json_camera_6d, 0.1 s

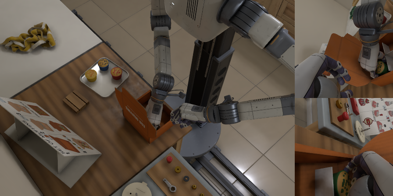R 2 126 1511, -41 54 74, -1 81 -59, 38, tips 14 11 124, 15 83 125, 6 44 67, -10 41 59, -21 41 54. L 123 96 1313, -43 60 67, 80 60 -2, 16, tips 15 -31 124, 24 -62 125, 6 -62 125, -10 -40 66, -21 -39 60. Base. Camera 2164, 0 -53 -85
{"right": {"position": [0.002, 0.126, 1.511], "rotation": [0.914, 0.244, 0.324, -0.007, 0.809, -0.588], "gripper": 0.038, "thumb": [0.014, 0.011, 0.124], "index": [0.015, 0.083, 0.125], "middle": [0.006, 0.044, 0.067], "ring": [-0.010, 0.041, 0.059], "little": [-0.021, 0.041, 0.054]}, "left": {"position": [0.123, 0.096, 1.313], "rotation": [0.414, -0.528, 0.741, 0.800, 0.600, -0.019], "gripper": 0.016, "thumb": [0.015, -0.031, 0.124], "index": [0.024, -0.062, 0.125], "middle": [0.006, -0.062, 0.125], "ring": [-0.010, -0.040, 0.066], "little": [-0.021, -0.039, 0.060]}, "base": [0.000, 0.000, 0.000]}

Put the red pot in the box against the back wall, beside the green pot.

{"right": {"position": [0.002, 0.126, 1.511], "rotation": [0.914, 0.243, 0.324, -0.006, 0.808, -0.589], "gripper": 0.039, "thumb": [0.015, 0.010, 0.124], "index": [0.015, 0.083, 0.125], "middle": [0.006, 0.044, 0.070], "ring": [-0.010, 0.040, 0.062], "little": [-0.021, 0.041, 0.056]}, "left": {"position": [0.123, 0.096, 1.313], "rotation": [0.414, -0.528, 0.741, 0.800, 0.600, -0.019], "gripper": 0.016, "thumb": [0.015, -0.031, 0.124], "index": [0.024, -0.063, 0.125], "middle": [0.006, -0.063, 0.125], "ring": [-0.010, -0.040, 0.065], "little": [-0.021, -0.039, 0.060]}, "base": [0.000, 0.000, 0.000]}
